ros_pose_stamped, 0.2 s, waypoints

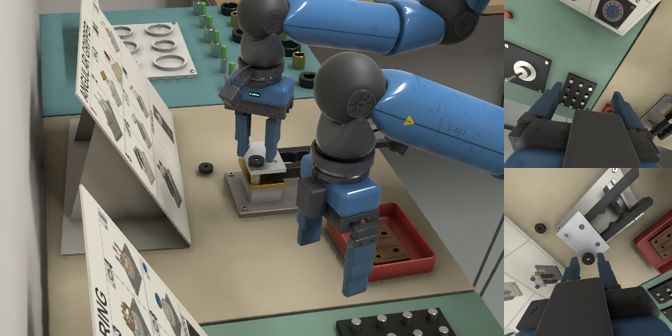R 540 -138 106, 0 0 -100, -86 52 0, 35. L 534 217 162, 0 0 -100, 24 -97 0, 94. Base. Camera 819 961 770, -20 -83 -52, -98 22 4
right_pose: {position: {x: 0.5402, y: -0.1379, z: 0.1063}, orientation: {x: 0.491, y: -0.871, z: 0.000, w: 0.002}}
right_gripper: {position: 0.0351}
left_pose: {position: {x: 0.5339, y: 0.2168, z: 0.1624}, orientation: {x: 0.993, y: 0.121, z: -0.001, w: 0.002}}
left_gripper: {position: 0.0940}
base: {forward: 0.0000, left: 0.0000, turn_left: 0.000}

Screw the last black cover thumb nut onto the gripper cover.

right_pose: {position: {x: 0.5517, y: -0.1586, z: 0.1156}, orientation: {x: 0.594, y: -0.804, z: 0.001, w: 0.002}}
right_gripper: {position: 0.0357}
left_pose: {position: {x: 0.5339, y: 0.2167, z: 0.1625}, orientation: {x: 0.993, y: 0.121, z: -0.001, w: 0.002}}
base: {forward: -0.0001, left: 0.0001, turn_left: 0.000}
